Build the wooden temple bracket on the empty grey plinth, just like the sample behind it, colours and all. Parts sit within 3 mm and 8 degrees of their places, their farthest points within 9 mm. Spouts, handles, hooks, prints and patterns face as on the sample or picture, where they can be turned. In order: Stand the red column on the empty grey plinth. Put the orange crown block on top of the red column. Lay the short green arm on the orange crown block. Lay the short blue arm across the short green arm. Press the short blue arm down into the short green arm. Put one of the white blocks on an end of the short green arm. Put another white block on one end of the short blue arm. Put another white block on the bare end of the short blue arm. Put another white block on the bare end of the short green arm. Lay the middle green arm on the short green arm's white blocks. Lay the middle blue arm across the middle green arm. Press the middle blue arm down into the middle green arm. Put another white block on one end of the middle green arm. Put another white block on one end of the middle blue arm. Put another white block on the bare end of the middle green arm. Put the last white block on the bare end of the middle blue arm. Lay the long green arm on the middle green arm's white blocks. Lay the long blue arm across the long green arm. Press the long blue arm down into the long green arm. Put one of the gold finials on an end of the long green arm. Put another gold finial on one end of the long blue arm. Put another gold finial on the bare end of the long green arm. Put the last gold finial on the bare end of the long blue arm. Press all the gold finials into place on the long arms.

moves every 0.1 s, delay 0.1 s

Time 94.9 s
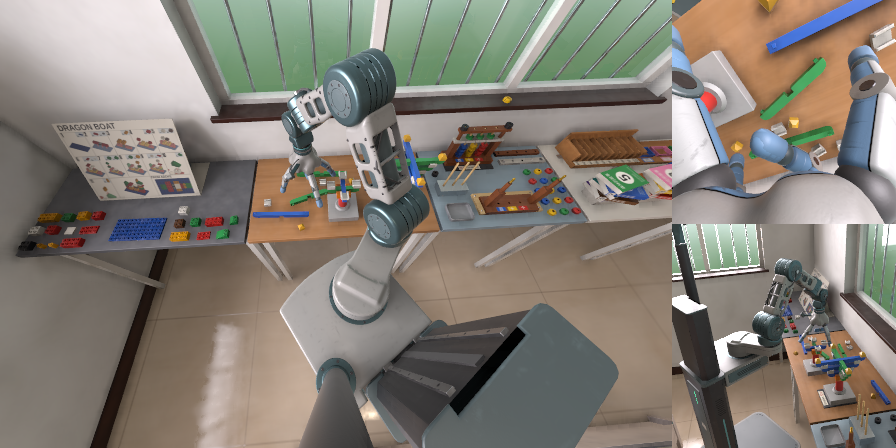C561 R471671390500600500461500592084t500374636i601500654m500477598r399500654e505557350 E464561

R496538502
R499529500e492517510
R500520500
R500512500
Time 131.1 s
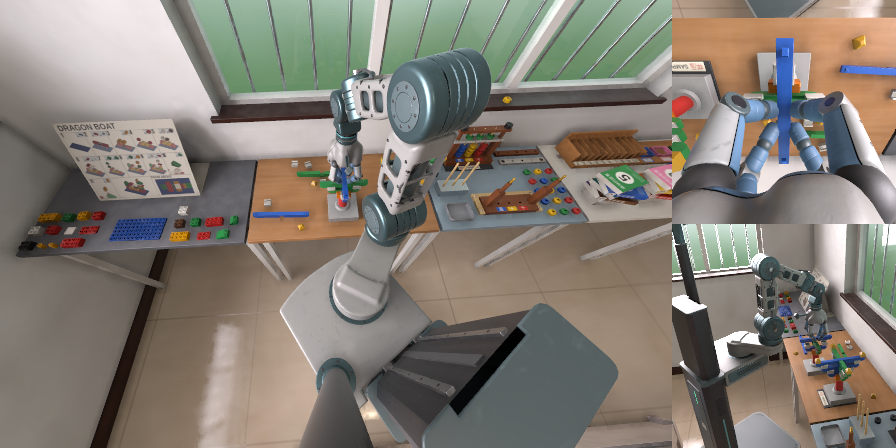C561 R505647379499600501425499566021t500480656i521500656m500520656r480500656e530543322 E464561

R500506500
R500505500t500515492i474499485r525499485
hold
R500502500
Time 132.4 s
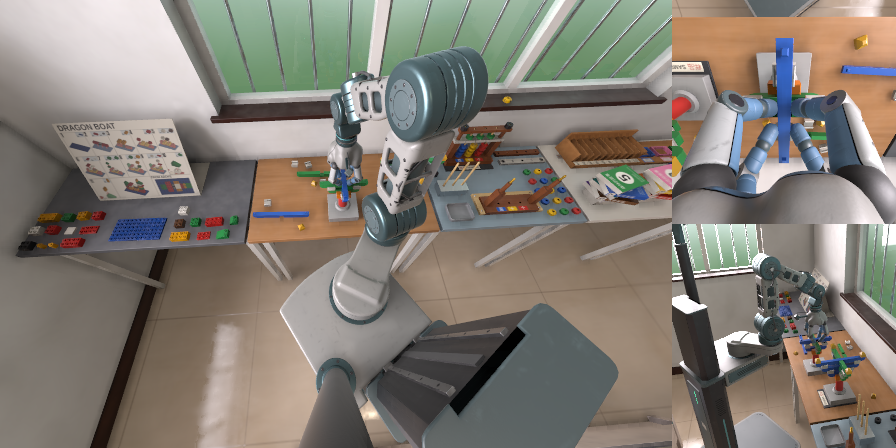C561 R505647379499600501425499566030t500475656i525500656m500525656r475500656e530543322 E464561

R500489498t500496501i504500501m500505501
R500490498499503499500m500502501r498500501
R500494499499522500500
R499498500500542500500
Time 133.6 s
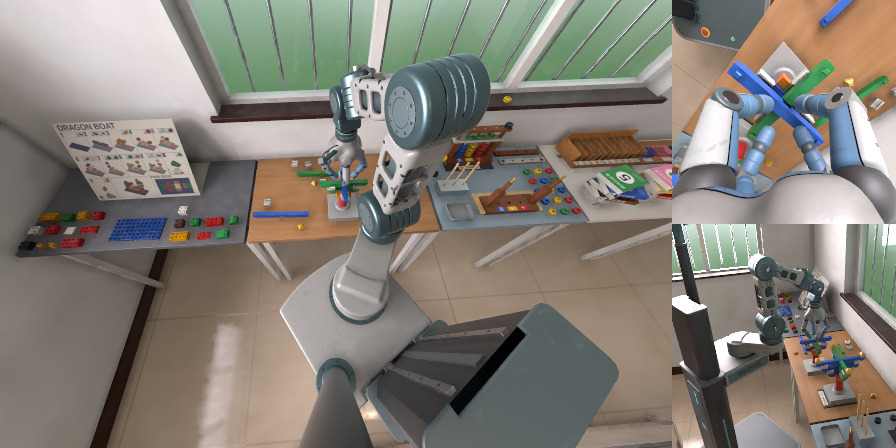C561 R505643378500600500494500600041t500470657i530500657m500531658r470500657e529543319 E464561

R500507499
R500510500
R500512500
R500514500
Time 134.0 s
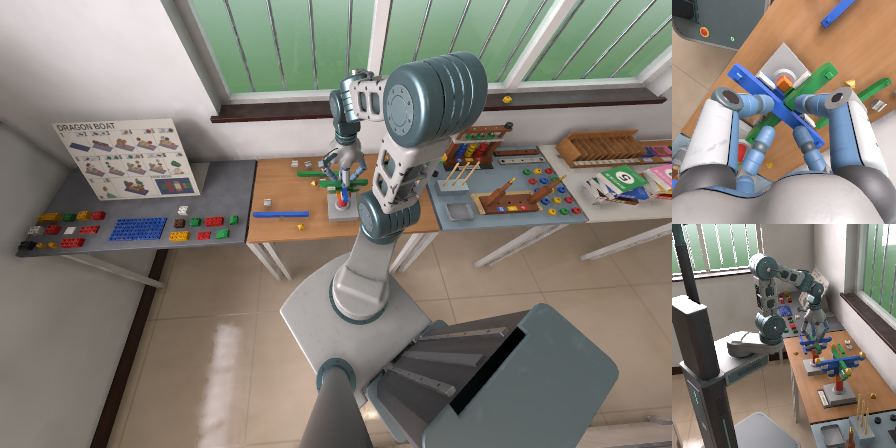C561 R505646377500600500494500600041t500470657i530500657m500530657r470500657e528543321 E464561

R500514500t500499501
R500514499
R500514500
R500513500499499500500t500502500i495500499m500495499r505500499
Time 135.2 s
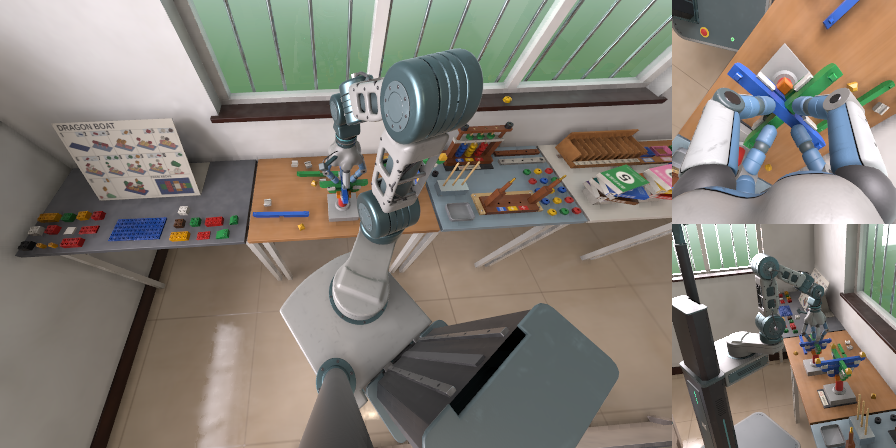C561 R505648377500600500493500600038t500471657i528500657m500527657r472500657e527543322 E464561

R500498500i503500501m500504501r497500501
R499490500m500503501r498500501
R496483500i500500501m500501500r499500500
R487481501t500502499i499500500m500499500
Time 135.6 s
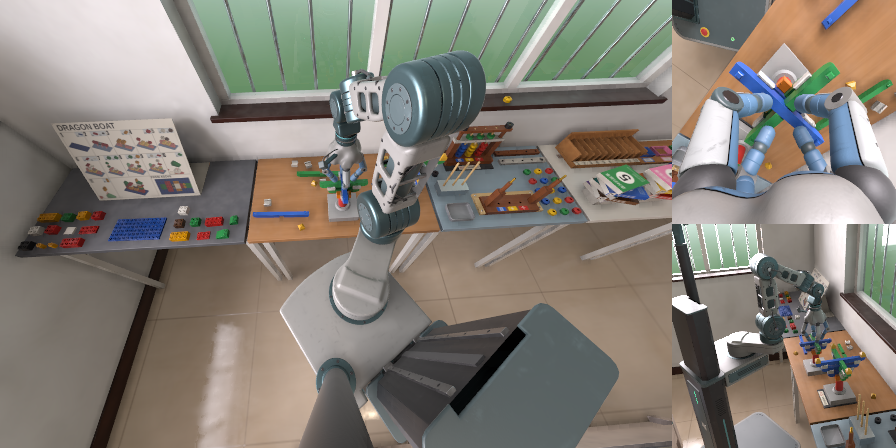C561 R504644377500600500493500600044t500467658i531500658m500531657r469500658e528543319 E464561

R477485502500499500500i499500500m500499500r501500500
R463492503500496500500
R453499503500494500500
R448505504500493500500
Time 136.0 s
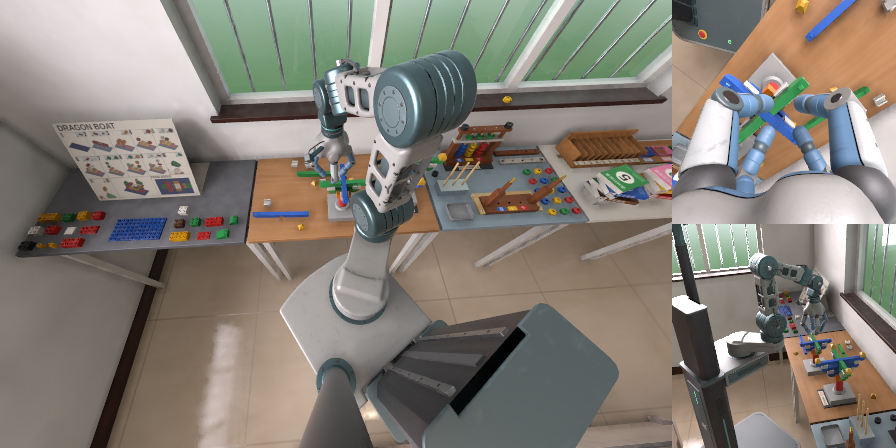C561 R490640378500600500488500599042t500469657i530500658m500530657r470500658e523543322 E464561

R447509504500493500500
R448512504500492501500
R448515504500491501500
R450518504500491501500
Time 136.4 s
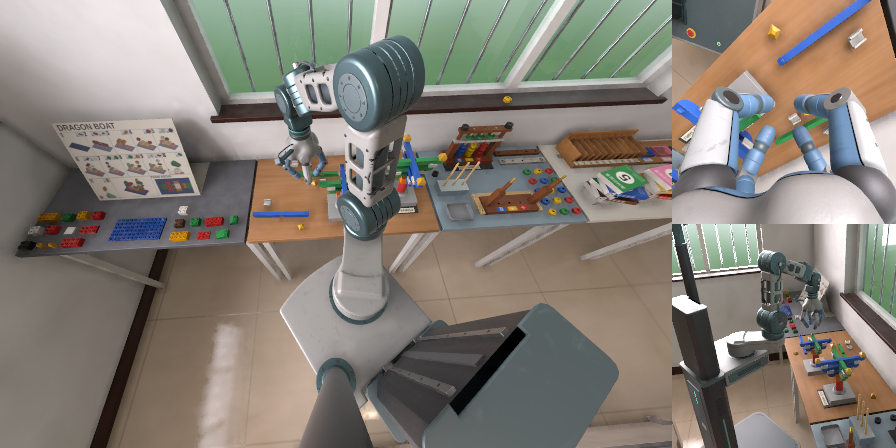C561 R468645380500600500477500597042t500469657i530500658m500530657r470500658e508544332 E464561

R451521504500491500500
R452523504501491500500
R453525504501491501500
R456529503501492501500
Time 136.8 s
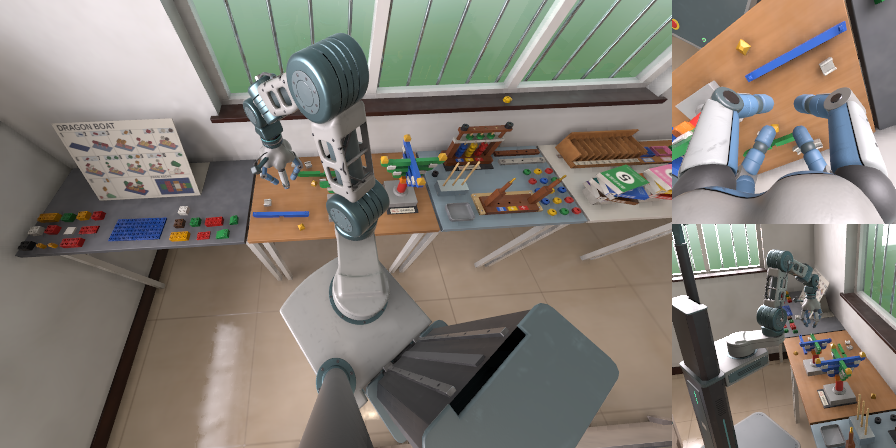C561 R447655382501600500464500593042t500469657i530500658m500530657r470500658e490548342 E464561

R459532503500493501500
R462536503500493501500
R467539503501494501500
R476539502501496501500
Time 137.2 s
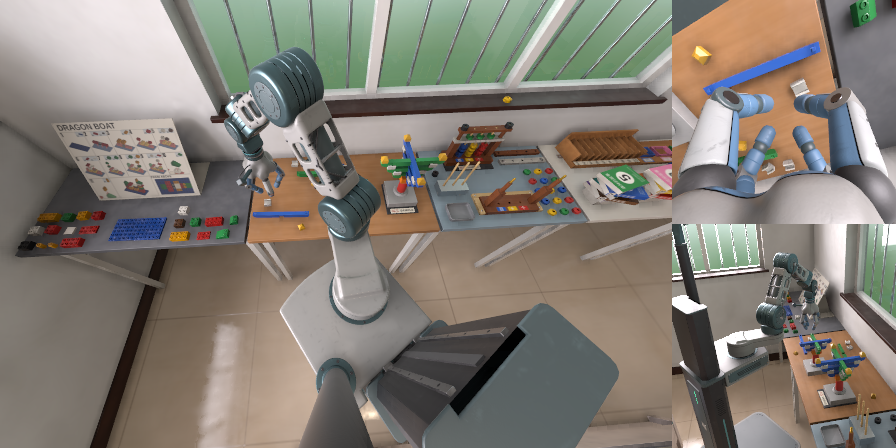C561 R431670383500600500455501589042t500469657i530500658m500530657r470500658e473557349 E464561

R485535502
R493527502
R497520501
R499513500
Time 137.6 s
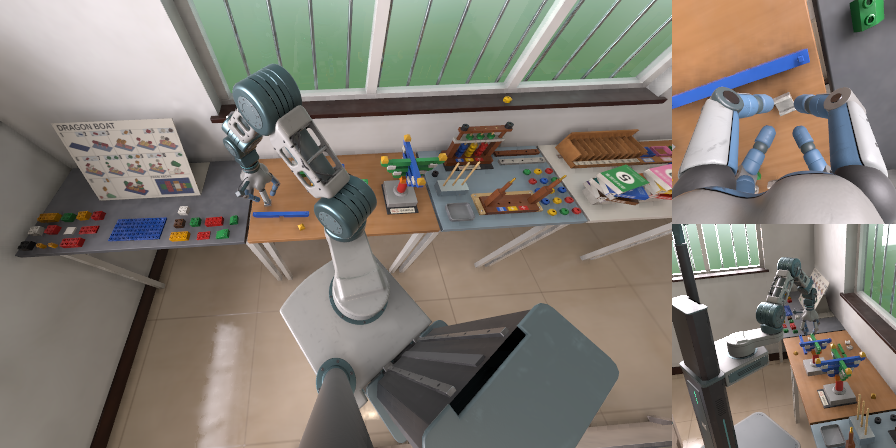C561 R427682383500600500454500589042t500469657i530500658m500530657r470500658e465564353 E464561

R501508500
R501504500e502504502
hold
hold
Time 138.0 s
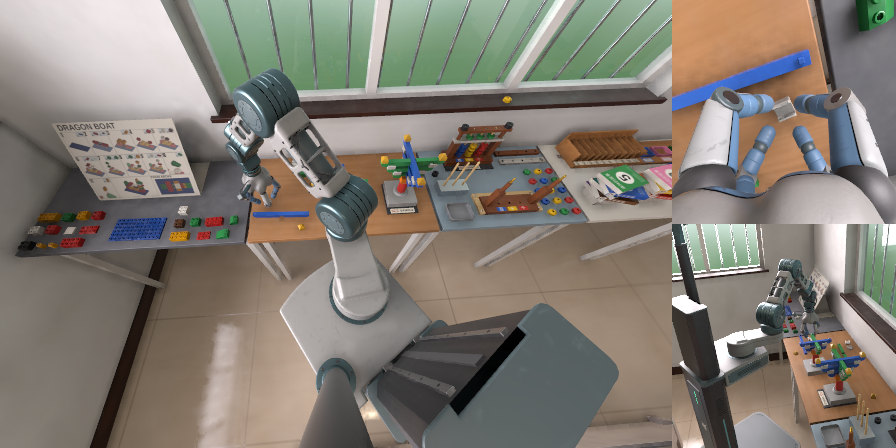C561 R427684383500600500454500589042t500469657i530500658m500530657r470500658e465565354 E464561

hold
R500506500500499499500
R500512501
R500515501
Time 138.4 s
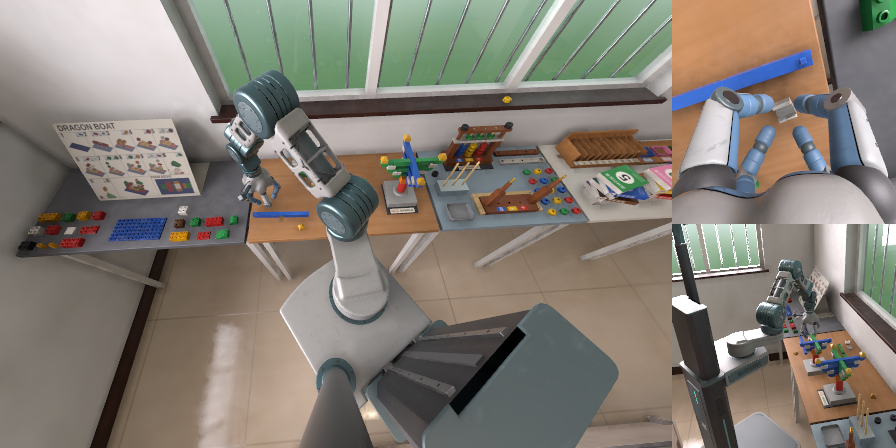C561 R427687384501600500453500588042t500469657i530500658m500530657r470500658e464567355 E464561

R500513500
R501510500
R500507500
R500504500
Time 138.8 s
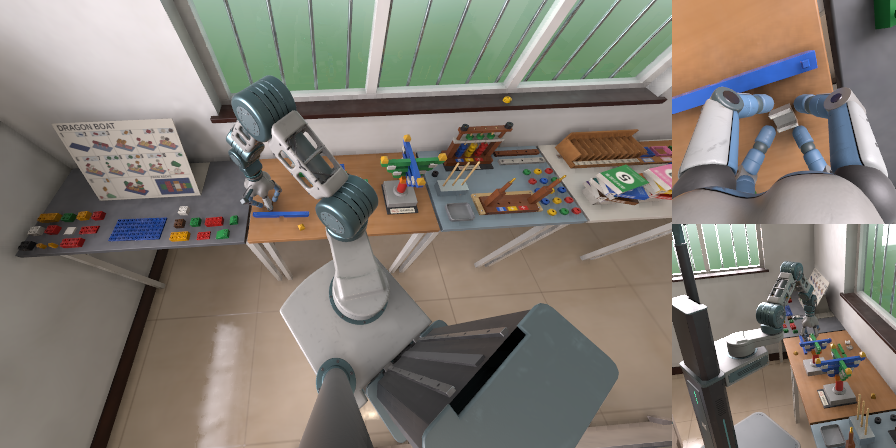C561 R427691384500600500453500588041t500469657i530500657m500530657r470500658e462570356 E464561

hold
Rt500501500
hold
Rt500505500i495500500m500495500r505500500
hold
Rt500505500m500495500r505500500
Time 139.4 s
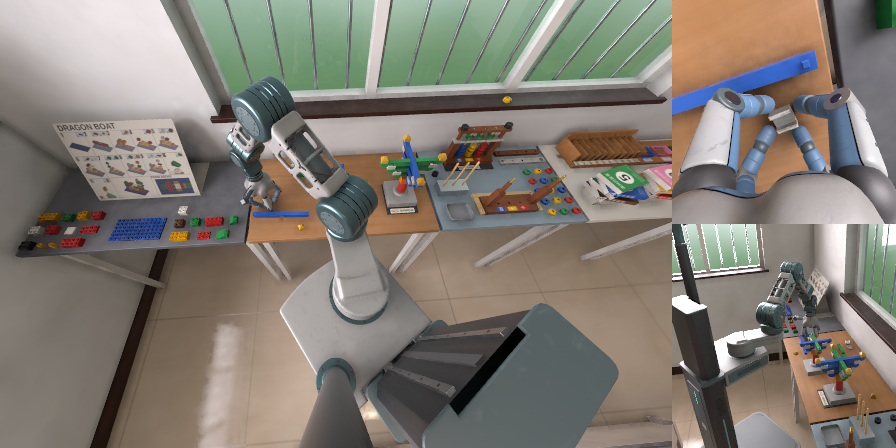C561 R427691384500600500453500588035t500473657i527500657m500527657r473500658e462570356 E464561

R501502500t500505500i495500500m500495500r505500500
Rt500502499i497500499m500497499r504500499
Rt500505498i492500497m500492497r509500497
Rt500508497i488500495m500488495r513500495
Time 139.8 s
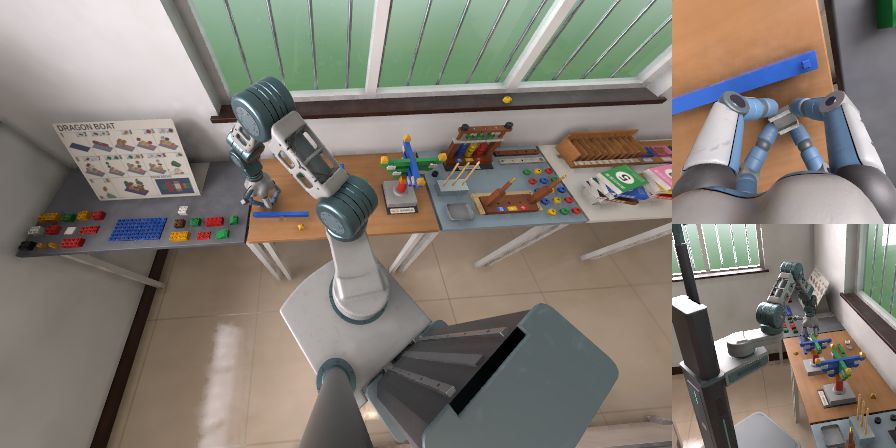C561 R427691384500600500453500588027t500477657i523500657m500523657r477500657e462570356 E464561

Rr512500495
R500500499
R501491499
R504480499
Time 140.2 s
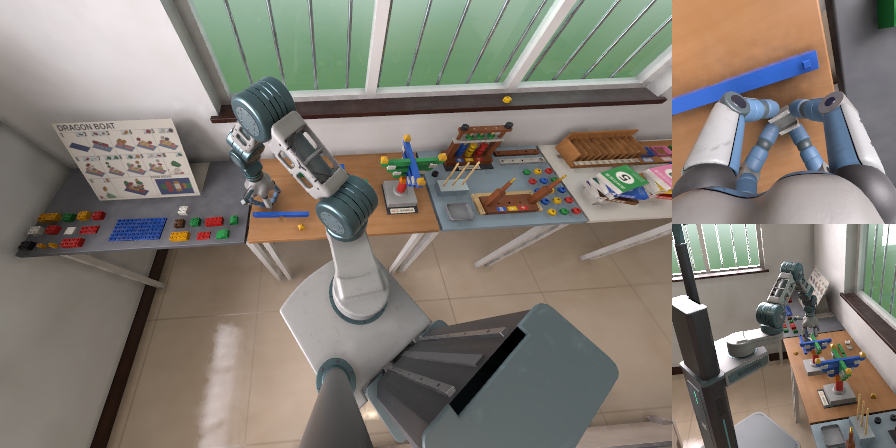C561 R427690383501600500453500588024t500478657i522500656m500522657r478500657e463569355 E464561

R513468499500501500500t500506497
R522461498500503500500
R531459496500505500500
R536460496500507500500
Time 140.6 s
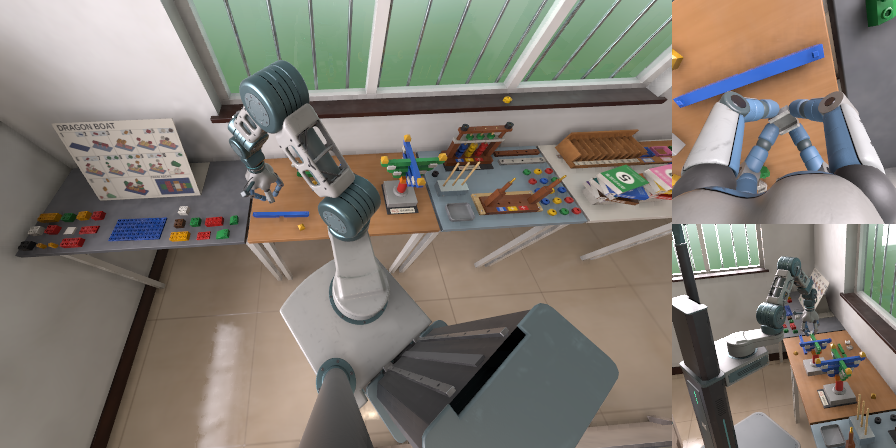C561 R435675383500600501456499590024t500479656i522500656m500522657r478500657e474558350 E464561

R539462496499508500500
R540463495499508500500
R541464495499508500500
R542465495500508499500
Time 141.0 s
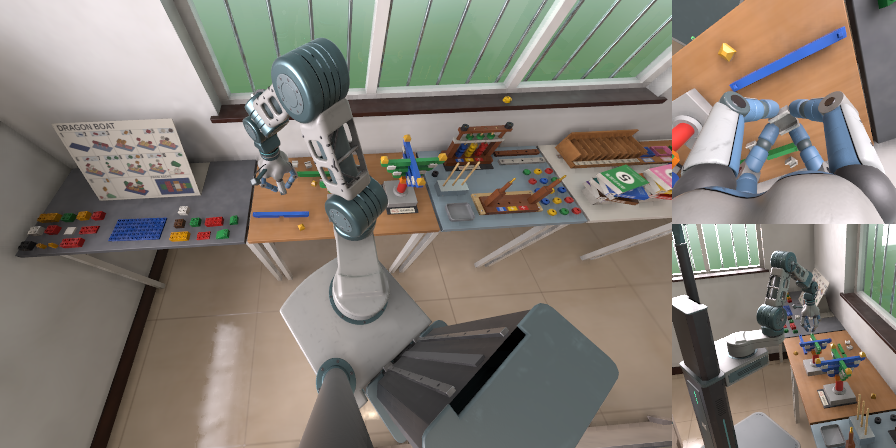C561 R452659381499600500467499594024t500479656i522500656m500522657r478500657e493548342 E464561

R544466495500508499500
R545468495499508499500
R546470495499508500500
R545474495499507500500e540496476
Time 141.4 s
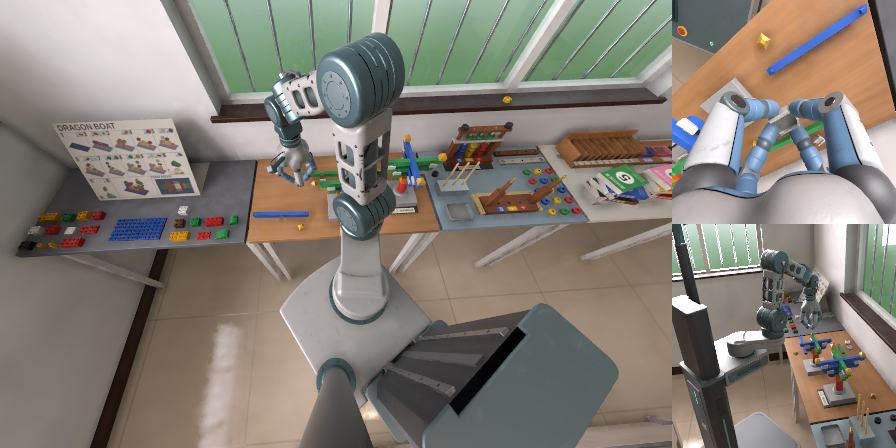C561 R471646378499600501478499598024t500479656i522500656m500522657r478500657e511543330 E464561

R541481495
R535490496499502499500
R523501498
R513508499
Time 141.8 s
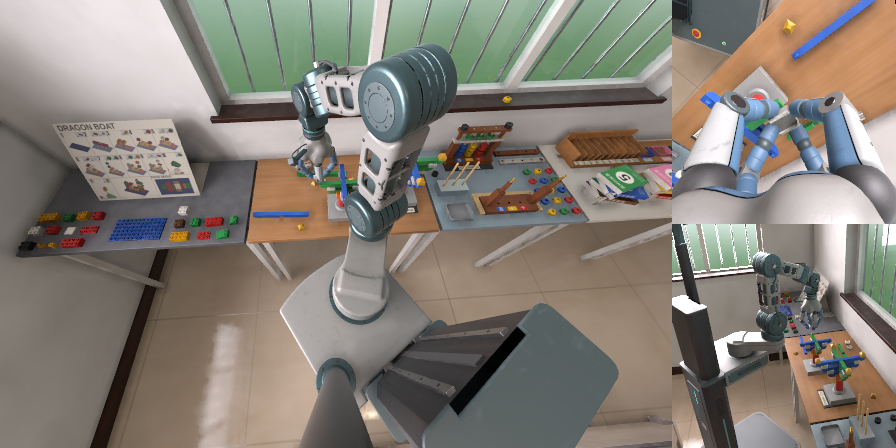C561 R485641377499600500482500598024t500479656i522500656m500522657r478500657e521543323 E464561

R505510500
R501508500
hold
hold
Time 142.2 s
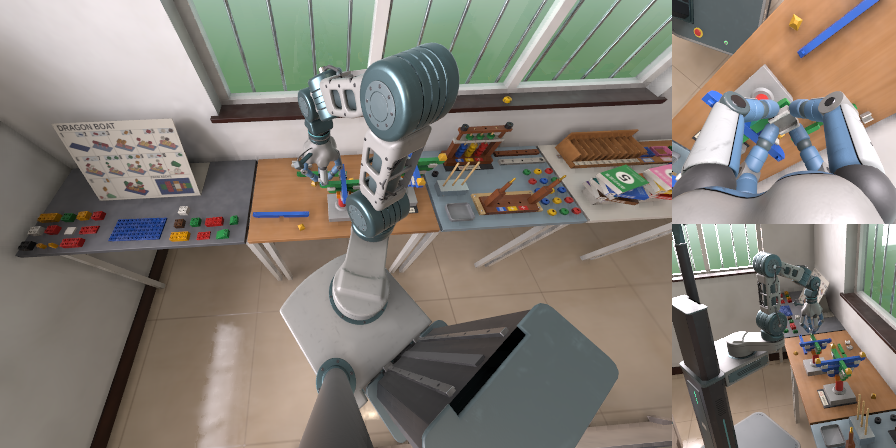C561 R487644376500600500482500598024t500479656i522500656m500522657r478500657e521543324 E464561

hold
R499505500501495500500
R499509500502491500500
R500507499502493500500
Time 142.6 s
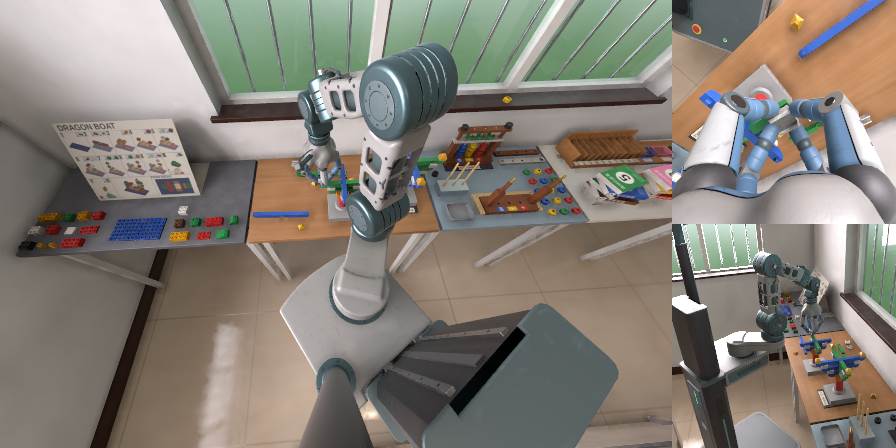C561 R486646376500600501476499597024t500479656i522500656m500522657r478500657e521543325 E464561

R500503499
R500501500
R500502501
hold
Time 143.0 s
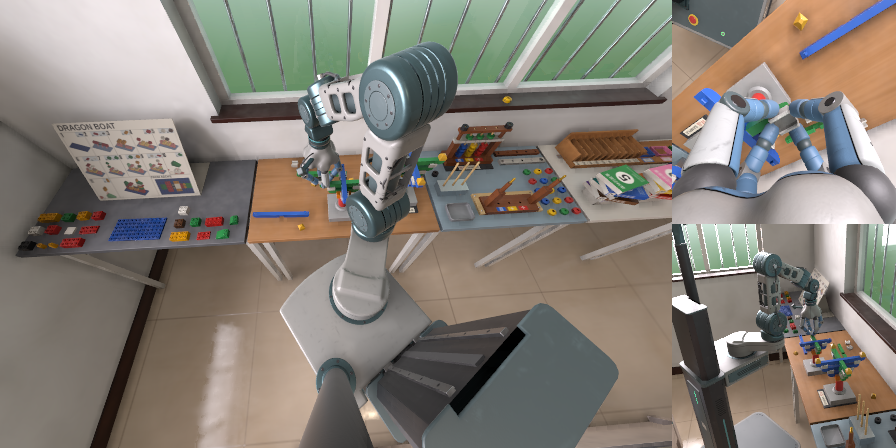C561 R486647376500600502474498596024t500479656i522500656m500522657r478500657e521543325 E464561

hold
hold
R500500499
hold
hold
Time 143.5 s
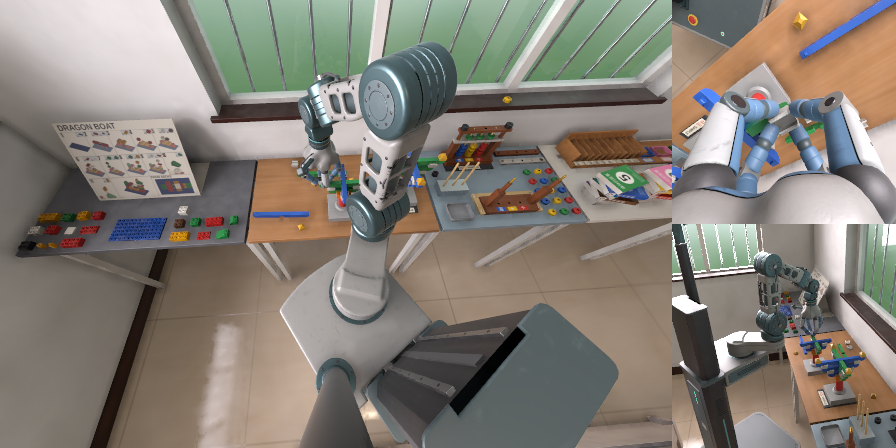C561 R486647376500600502474498597024t500479656i522500656m500522657r478500657e521543325 E464561

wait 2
Rt500503499i495500498m500495498r505500498
R500499499t500501500i499500500m500499500r499500500
R500498499t500498500i502500500m500502500r498500500
R500496500t500496500i504500500m500504500r496500500
R500488501t500494500i506500500m500506500r494500500
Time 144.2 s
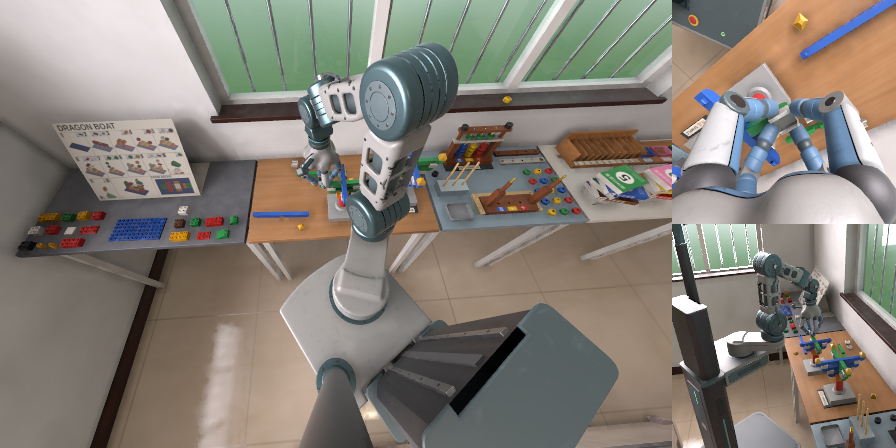C561 R486646376500600502474498596029t500476657i524500657m500524657r476500657e521543324 E464561

R499479503t500494500i506500500m500506500r494500500
R497475510500499500500
R493477520500497500500t500498500
R488485533499495499500t500499501i501500501
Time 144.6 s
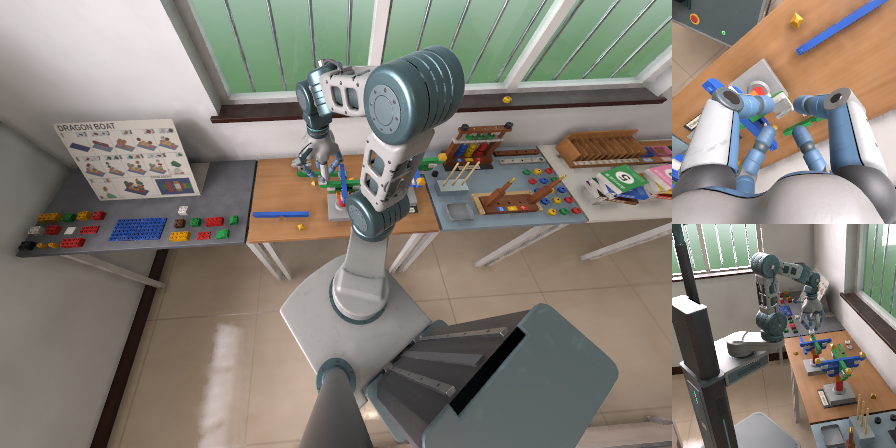C561 R485637380499600502472498596040t500471657i529500657m500530657r470500657e521543324 E464561

R484495543499493499500
R482507548500491500500
R482516548501490500500
R484525546501489500500
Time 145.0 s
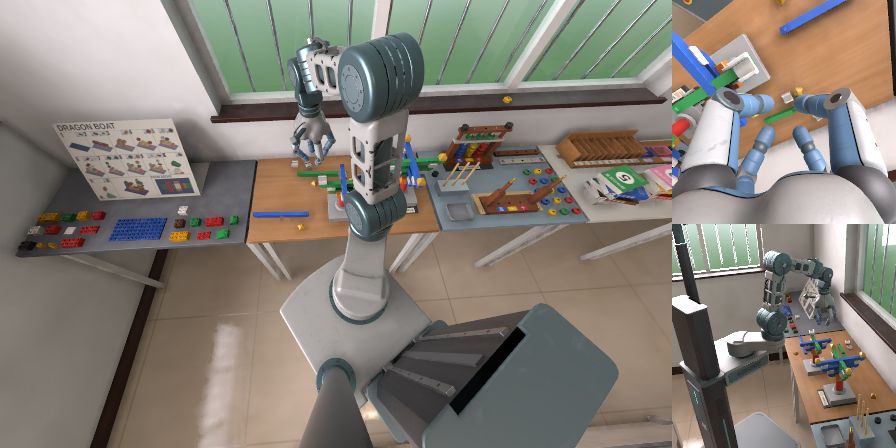C561 R478638399500600501460499592041t500470658i530500658m500530657r470500657e510546340 E464561

R484532543501488500500
R486538538500488500500
R488542534501489500500
R490546531501489500500
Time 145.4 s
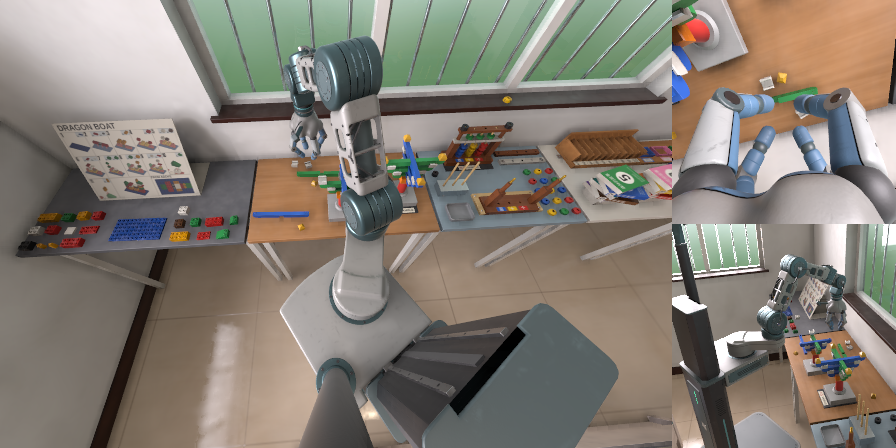C561 R472654416500600500445500584041t500470658i530500658m500530657r470500657e501555358 E464561

R490548528501490500500
R491549525501491500500
R493548524501492500500
R493540525501494500500
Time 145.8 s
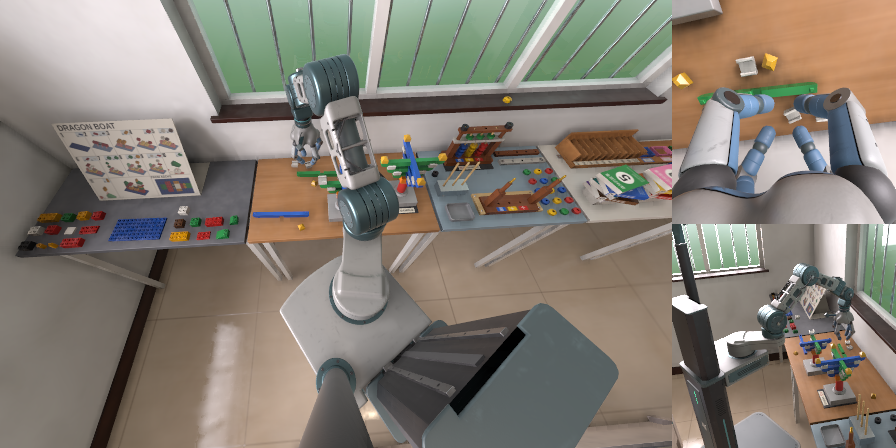C561 R469674427500600499435501576041t500470658i530500658m500530657r470500657e494569372 E464561

R493530526
R494518522
R496509516
R498506508
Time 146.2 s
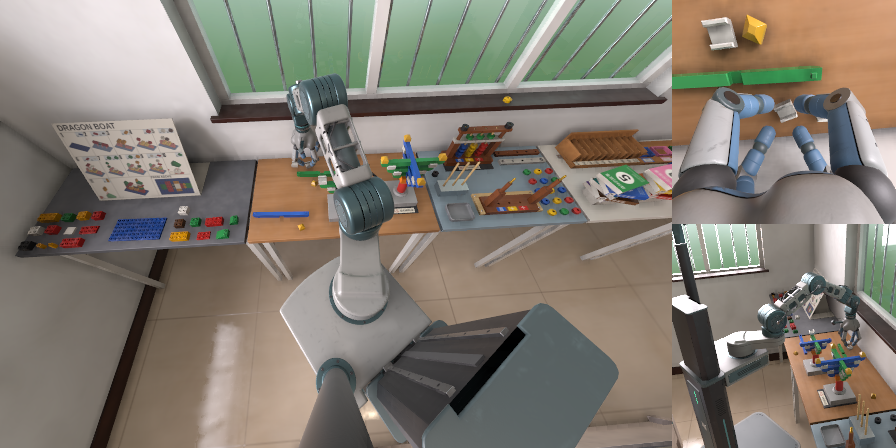C561 R466683436500600499433501574041t500470658i530500658m500530657r470500657e490580379 E464561

R500506503
R500504500
hold
hold
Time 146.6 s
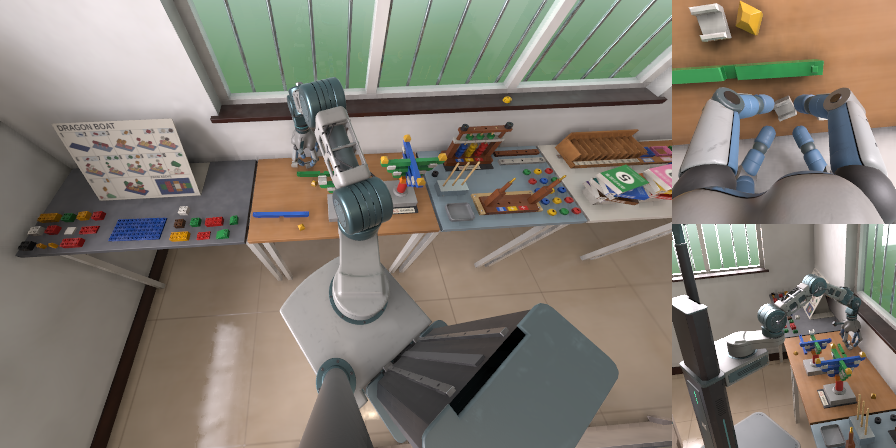C561 R466684437500600500433500574041t500470658i530500658m500530657r470500657e490581380 E464561

R500500500
R500501500500499500500
R500506500
R500512500500499501500
R500515500
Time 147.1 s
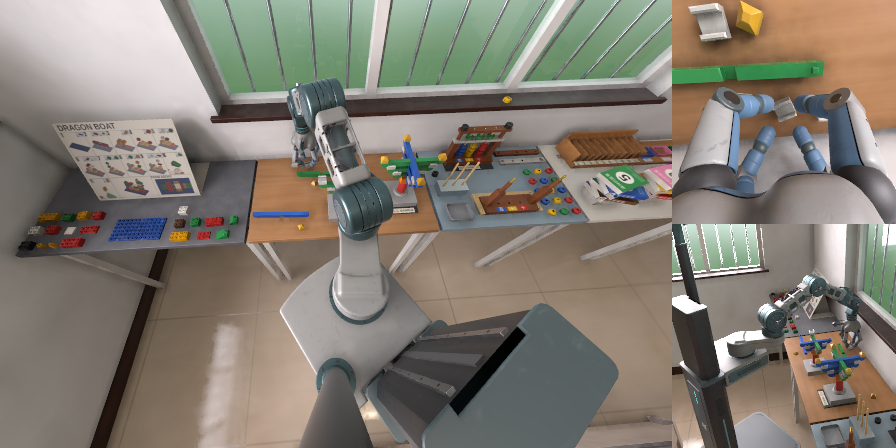C561 R466686437500600500432500573041t500470658i530500658m500530657r470500657e490583380 E464561

R500514500
R500511500
R500508500
hold
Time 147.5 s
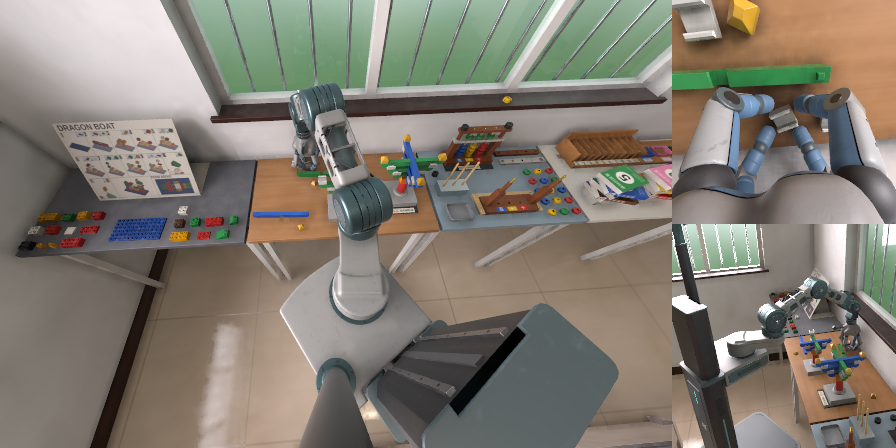C561 R466691437500600500432500573041t500470658i530500658m500530657r470500657e489586381 E464561

hold
Rt500505500i494500500m500496501r504500501
Rm500496500
Rt500505500m500495500r504500500
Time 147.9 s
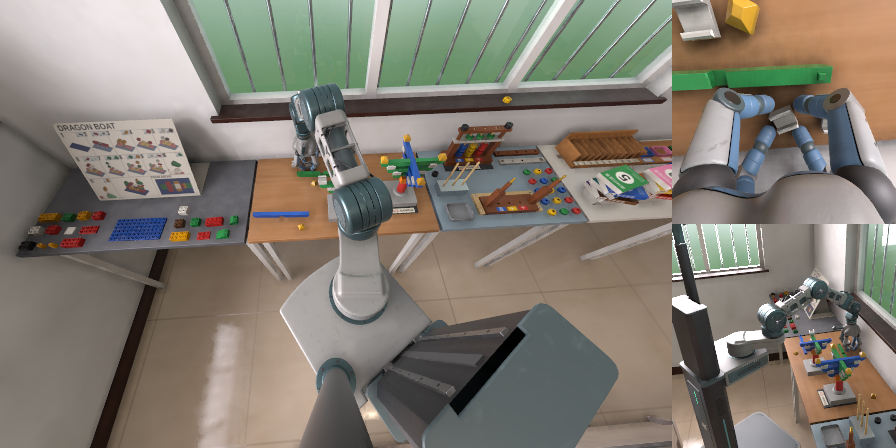C561 R466691437500600500432500573035t500473658i526500658m500528658r472500658e489586382 E464561

Rt500505500i495500500m500495500r506500500
Rt500501499i498500499m500499499r502500499
Rt500504498i493500497m500494497r507500497
Rt500507497i488500495m500490495r511500495
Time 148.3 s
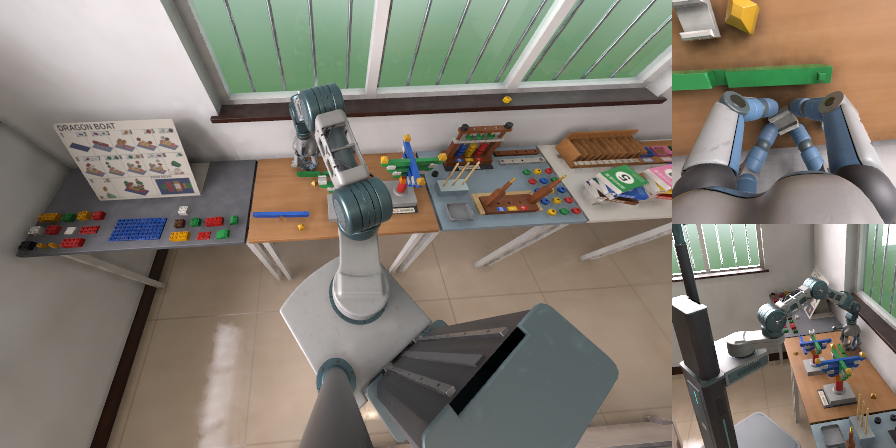C561 R466692437499600500432500573028t500477657i523500657m500524657r476500657e489586381 E464561

R500502500t500508497i487500495m500488495r512500495
R500500500e503502499
R501491500
R502480499500499500500
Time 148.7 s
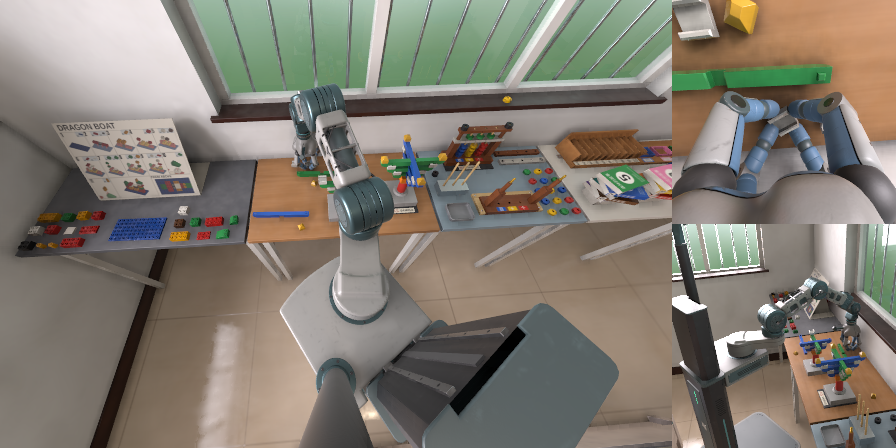C561 R466690436500600500432500573024t500479656i521500657m500522656r478500656e490585381 E464561

R503471496500494500500m500490496
R506468492500489499500
R510470490500485499500
R511473488500482500500
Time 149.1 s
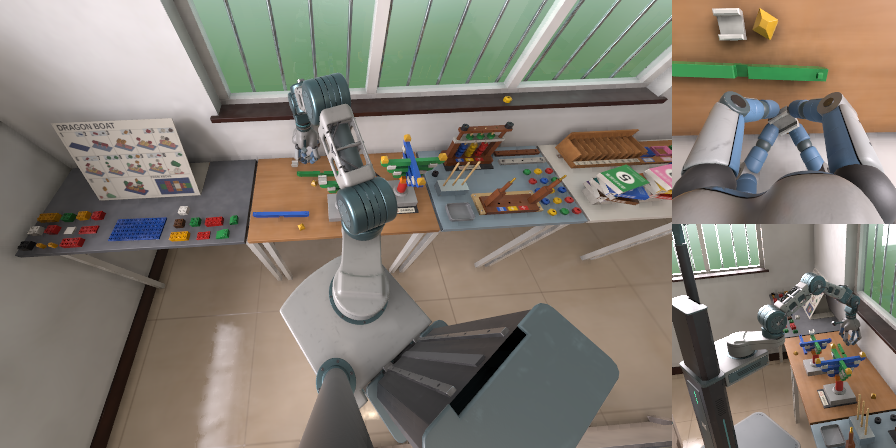C561 R469678434500600501422500563024t500479656i521500657m500522656r478500656e493576376 E464561

R511476488499481500500
R511478487499482500500
R512480487499482500500
R512481487500481500500
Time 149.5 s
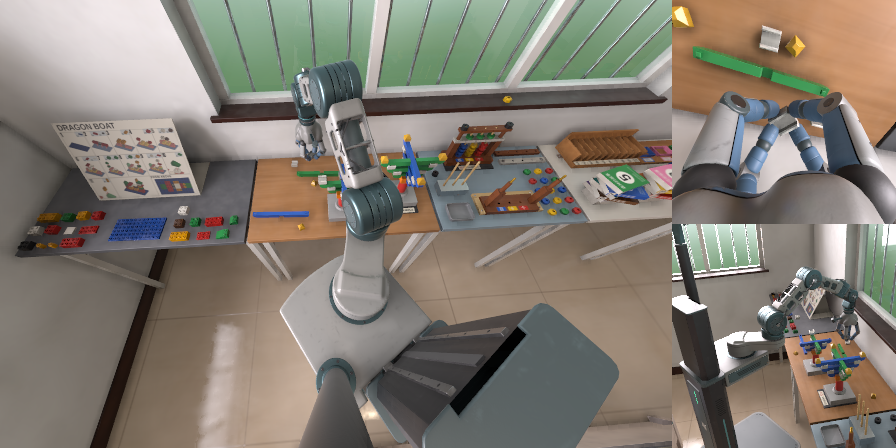C561 R474668428500600500408499539024t500479656i521500657m500522656r478500656e499567371 E464561

R513482487500481500500
R513483486500482499500
R514483485499482499500
R514482484499482500500
